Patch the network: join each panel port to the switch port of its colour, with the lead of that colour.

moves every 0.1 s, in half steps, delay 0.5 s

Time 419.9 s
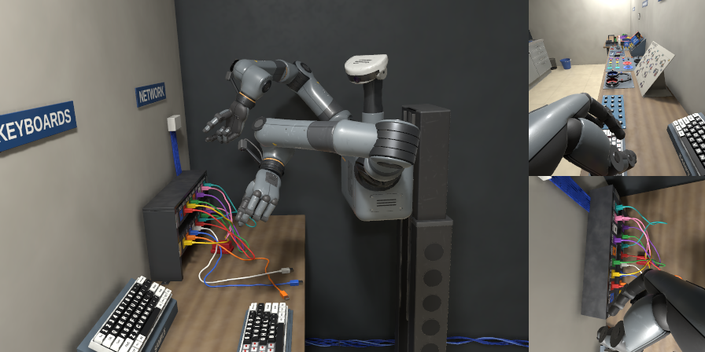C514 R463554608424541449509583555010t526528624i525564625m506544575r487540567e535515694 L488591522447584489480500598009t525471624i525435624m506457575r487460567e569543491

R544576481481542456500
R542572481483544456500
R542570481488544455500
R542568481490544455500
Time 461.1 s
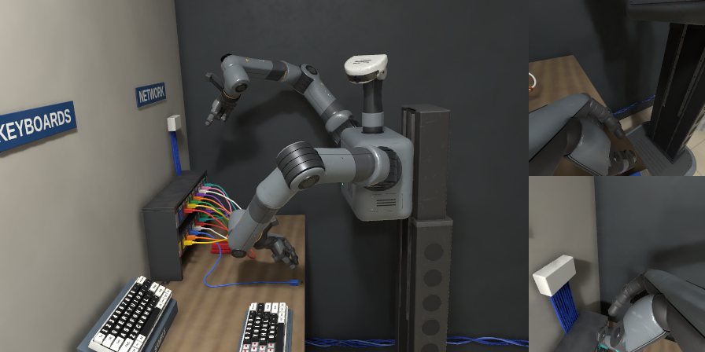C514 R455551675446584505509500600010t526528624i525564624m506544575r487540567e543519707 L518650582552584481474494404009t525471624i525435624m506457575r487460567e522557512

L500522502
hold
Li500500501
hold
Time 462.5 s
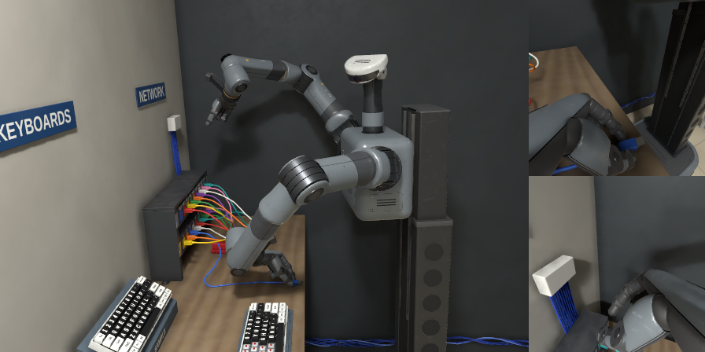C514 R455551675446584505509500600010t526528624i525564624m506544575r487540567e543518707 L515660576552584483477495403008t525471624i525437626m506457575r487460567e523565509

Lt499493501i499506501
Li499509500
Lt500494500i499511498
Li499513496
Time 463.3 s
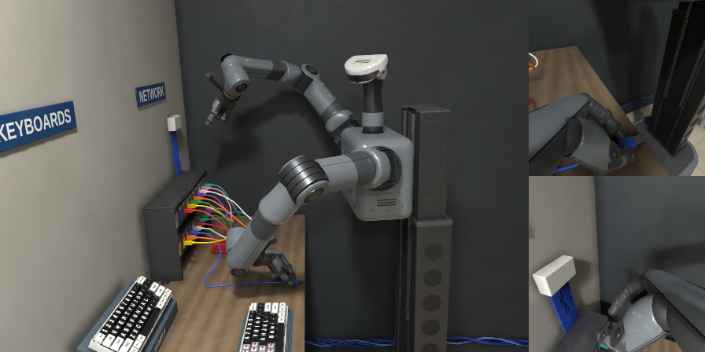C514 R455551675446584505509500600010t526528624i525564624m506544575r487540567e543518707 L515660576552584483477495403003t525467625i525438625m506457575r487460567e523564509

Lt501476492
Lt501472490
hold
hold
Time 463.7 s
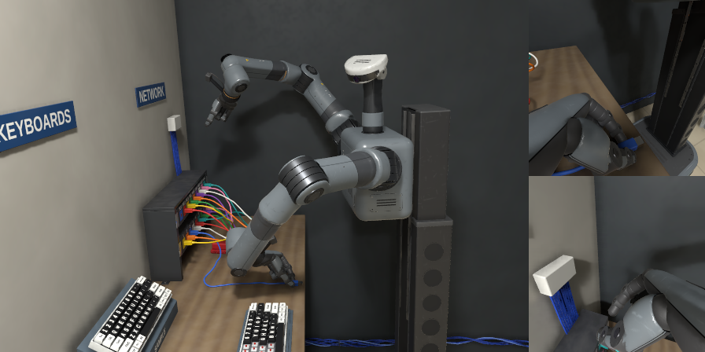C514 R455551675446584505509500600010t526528624i525564624m506544575r487540567e543518707 L515660575552584483477494403003t525470625i524444624m506457575r487460567e523564509

hold
L506480501
L510456502500504500500
L511438504500518500500
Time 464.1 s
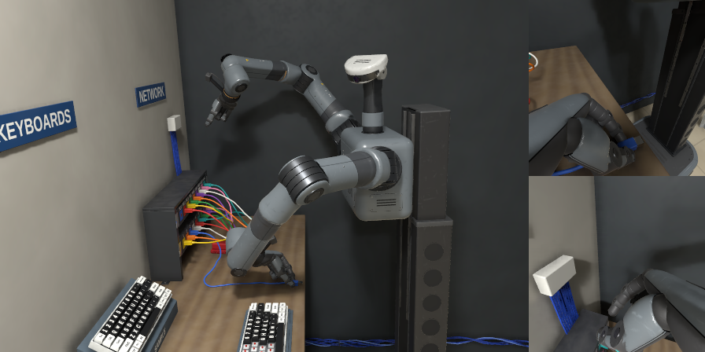C514 R455551675446584505509500600010t526528624i525564624m506544575r487540567e543518707 L515660575552584483477494403001t525467625i525442624m506457575r487460567e523564509

L511430508500534500500
L504436509500544500500
L498448510500550498500
L494456509500550498500
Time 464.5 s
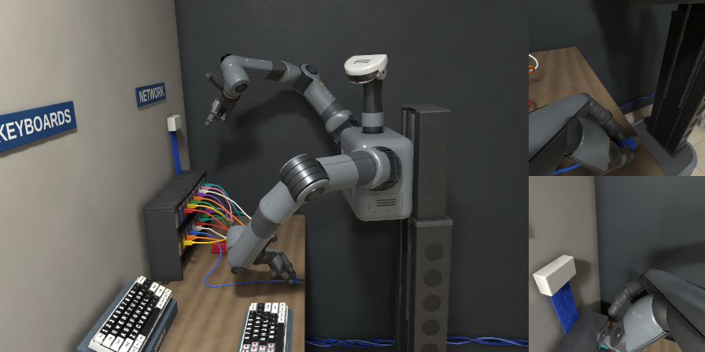C514 R455551675446584505509500600010t526528624i525564624m506544575r487540567e543518707 L516657576552584483477494403001t524466624i525441624m506457575r487460567e524564509

L490460508500550498500
L486464508500550498500
L484466509500550498500
L482468511500550500500e476480555
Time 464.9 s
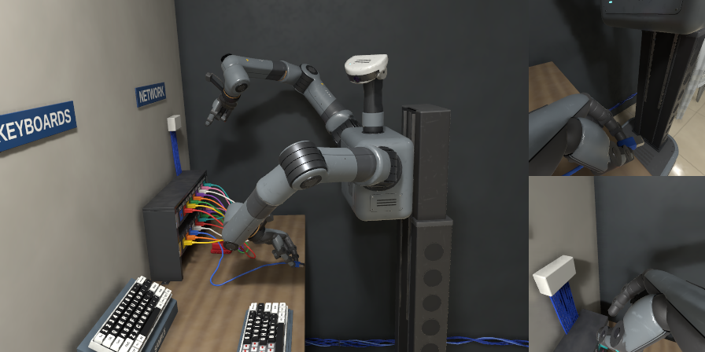C514 R455551675446584505509500600010t526528624i525564624m506544575r487540567e543518707 L517644576545584470452495412001t524466624i525441624m506457575r487460567e523556511

L480470511500550500500
L478472510500550498500
L474474510500550498500
L472476509500550500500
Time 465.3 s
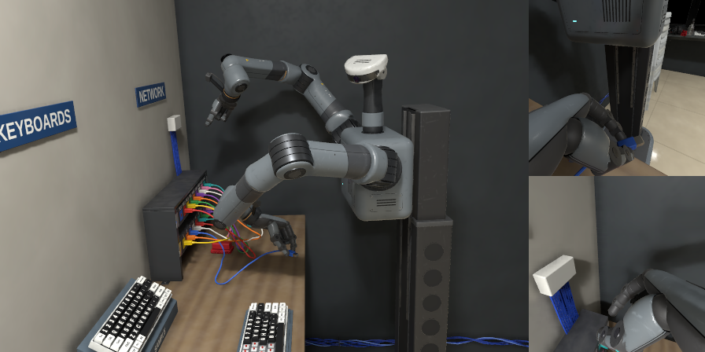C514 R455551675446584505509500600010t526528624i525564624m506544575r487540567e543518707 L515635578532584456423496436001t524466624i525441624m506457575r487460567e517553521

L470476509500550500500
L468476510498550500500
L465478514498552500500
L465480514500550500500
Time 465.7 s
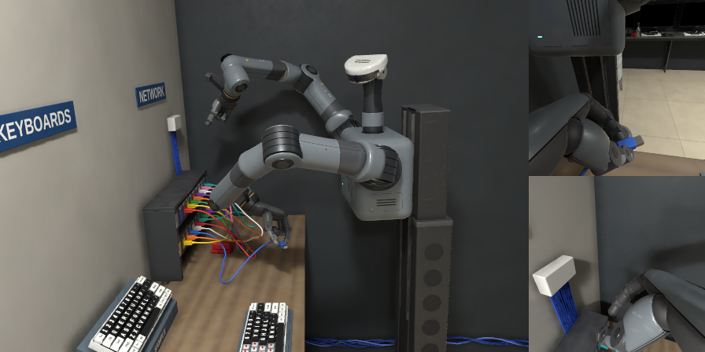C514 R455551675446584505509500600010t526528624i525564624m506544575r487540567e543518707 L510630579517584448407497465001t524466624i525441624m506457575r487460567e512549532

L461480515500550500500e504470547
L461482515500550500500e509460552
L458480517498550500500e512464547
L456482517498550500500e514464545
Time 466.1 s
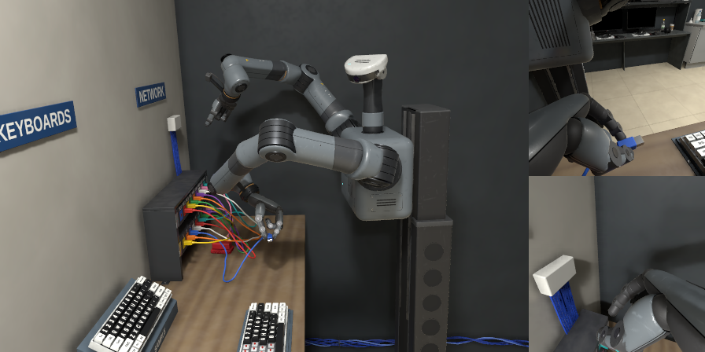C514 R455551675446584505509500600010t526528624i525564624m506544575r487540567e543518707 L503624581497584446400497502001t524466624i525441624m506457575r487460567e510547542

L454484518500550500500e515466539
L452484520500550500500e513472529
L452484520500550500500
L451486522500552500500
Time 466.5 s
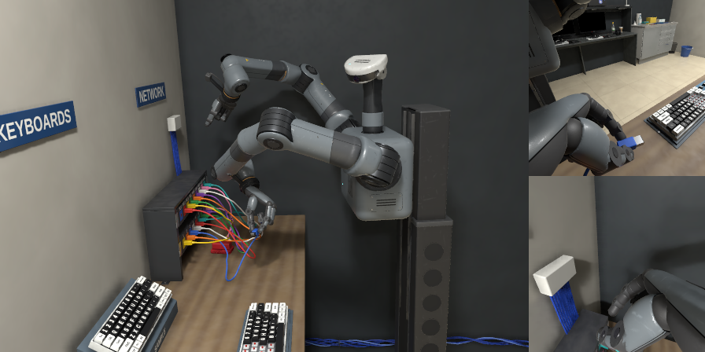C514 R455551675446584505509500600010t526528624i525564624m506544575r487540567e543518707 L492620585475584452410498543001t524466624i525441624m506457575r487460567e510541552

L449488523500552500500
L447488525498550500500
L444488527498550500500
L442490526500550502500
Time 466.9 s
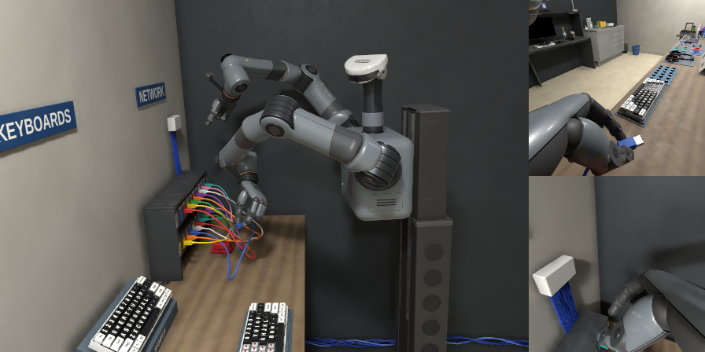C514 R455551675446584505509500600010t526528624i525564624m506544575r487540567e543518707 L481616589460584464432499573001t524466624i525441624m506457575r487460567e513534560

L440492526500550502500
L436494527500550500500
L434496527500548500500e497506483
L440500520500536500500
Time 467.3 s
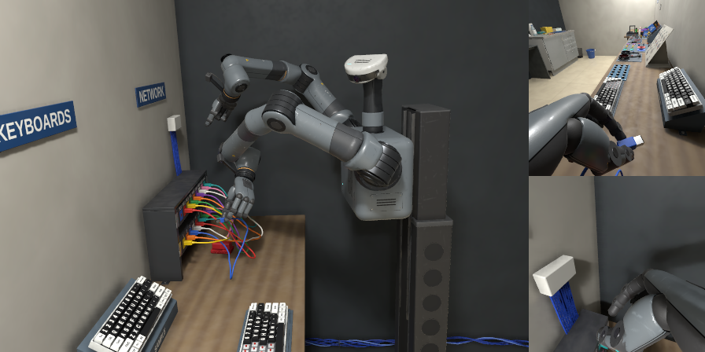C514 R455551675446584505509500600010t526528624i525564624m506544575r487540567e543518707 L470614595450584481464500593001t524466624i525441624m506457575r487460567e515531562

L451502512502522500500
L473502505502510500500
hold
L500500500
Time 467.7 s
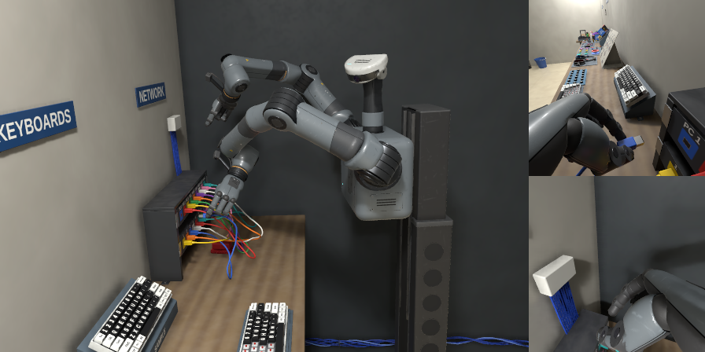C514 R455551675446584505509500600010t526528624i525564624m506544575r487540567e543518707 L458613601446584497496500600001t524466624i525441624m506457575r487460567e516530561

hold
hold
L494500501506496499500
L486498501511492496500
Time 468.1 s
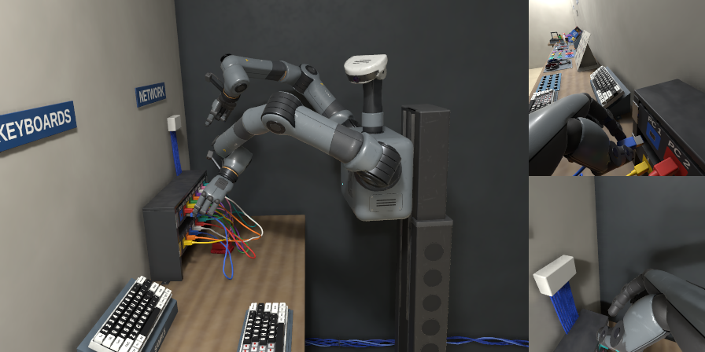C514 R455551675446584505509500600010t526528624i525564624m506544575r487540567e543519707 L448613604447584508515500599001t524466624i525441624m506457575r487460567e515532559

L484498501513492494500
L484500501513492494500
L487500502
L490500500
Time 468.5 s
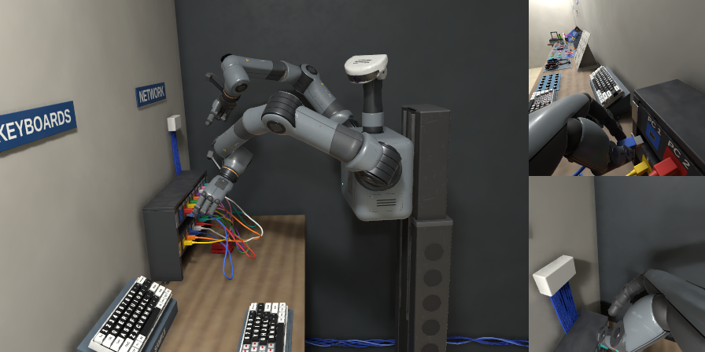C514 R455551675446584505509500600010t526528624i525564624m506544575r487540567e543518707 L447613604447584508515500599001t524466624i525441624m506457575r487460567e515532559

L492500501
L492500501
L489500502
L486500501
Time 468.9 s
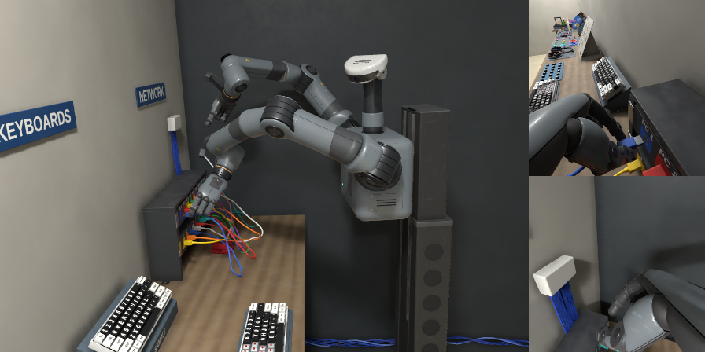C514 R455551675446584505509500600010t526528624i525564624m506544575r487540567e543518707 L444613605449585513508490599001t524466624i525441624m506457575r487460567e513534558

Lt502497500
Lt504496499
Lt505493499
Lt505486497i499514494
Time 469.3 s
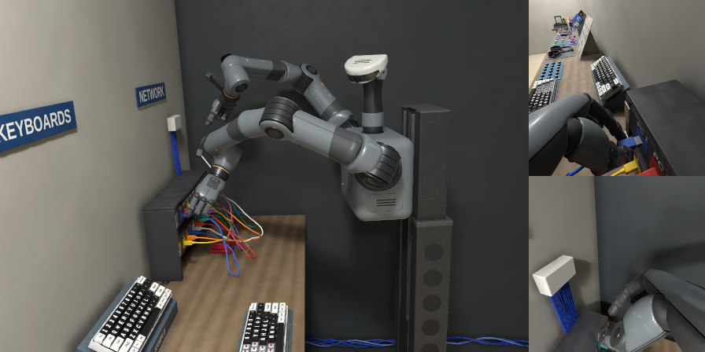C514 R455551675446584505509500600010t526528624i525564624m506544575r487540567e543518707 L442613605449585513508490599000t524466624i525441624m506457575r487460567e513535558

L495498503t503480494
R499500504 Lt502474491i499512495
L495498503t497504500i500503499
Lt495517499i501492500
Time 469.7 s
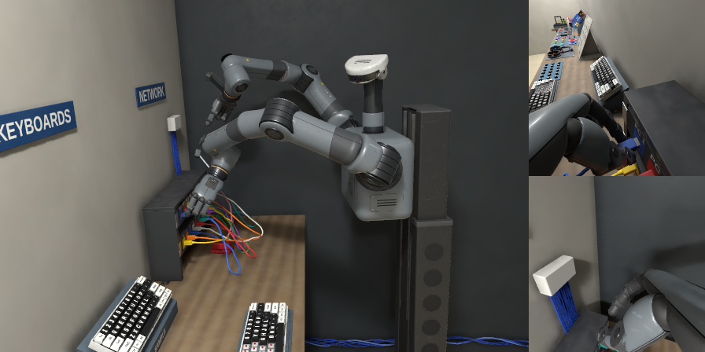C514 R455551675446584505509500600010t526528624i525564624m506544575r487540567e543519707 L441613605449585513508490599003t525470626i524445623m506457575r487460567e512536558

R498502498 Lt495519498i501492500
Lt498516498i501492500
R500500500 Lt501500500i500494499
Lt504495502i500499500
